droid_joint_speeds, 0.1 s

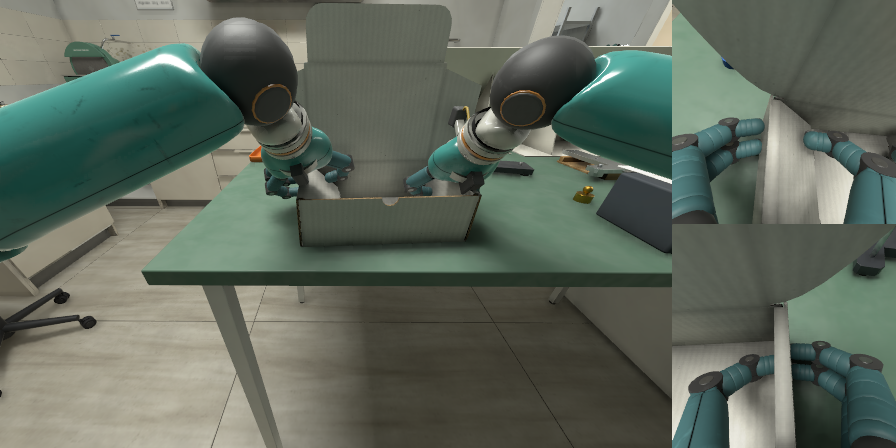R joints 49 39 -38 100 25 -75 139, 600 -171 17, 66 4 -75, 6 -100 0, 4, tips 0 -10 128, 12 12 129, -12 12 129. L joints 53 24 -42 99 13 -78 156, 591 36 42, 72 -13 -68, 3 -97 23, 38, tips 0 28 128, 12 -27 130, -12 -28 129. Torso joints 476. Base. Head 0 32. Camera 196 0 201, 85 0 -52, 0 -100 0

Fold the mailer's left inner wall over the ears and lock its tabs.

[-0.01, -0.01, -0.01, -0.01, 0.00, 0.01, 0.00, 1.00, 0.000, 0.000, 0.000, 0.000, 0.000, 0.000, 0.000, 0.000, 0.000, 0.04, -0.10, 0.03, -0.15, 0.00, -0.18, -0.21, 0.75, 0.000, 0.000, 0.000, 0.000, 0.000, 0.000, 0.000, 0.011, 0.001, 0.003, 0.000, 0.000, 0.00, 0.00, 0.00]
